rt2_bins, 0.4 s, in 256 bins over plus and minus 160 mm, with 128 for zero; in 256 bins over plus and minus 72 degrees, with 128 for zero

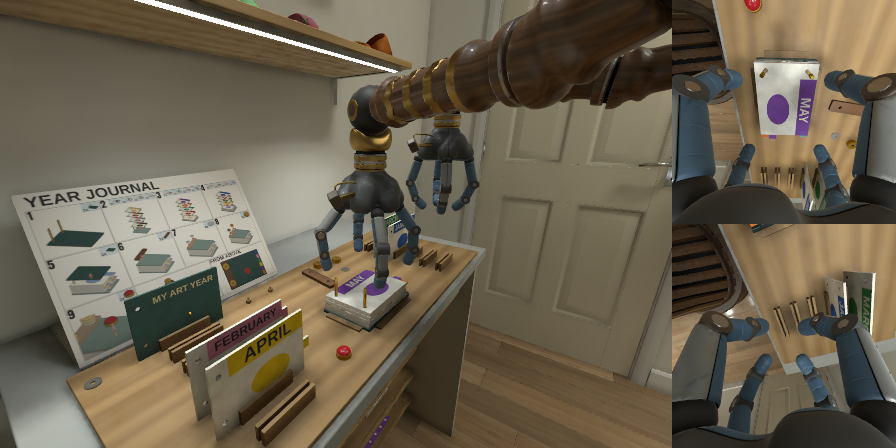R 507 -246 986, 0 0 -100, 45 -89 0, 61, tips 0 -41 179, 39 0 179, 0 40 178, -39 0 178. L 550 16 914, -1 0 -100, 69 72 0, 145, tips 0 82 179, 83 0 179, 0 -83 179, -85 0 180. Base. Camera 249 504 1168, 59 -75 -30, -79 -61 -1

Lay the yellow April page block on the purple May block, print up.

0 128 128 128 128 128 128 105 128 110 128 146 128 128 128 146 128 110 128 128 124 167 150 128 128 160 97 128 122 128 116 128 128 128 140 128 138 128 128 128 128 128
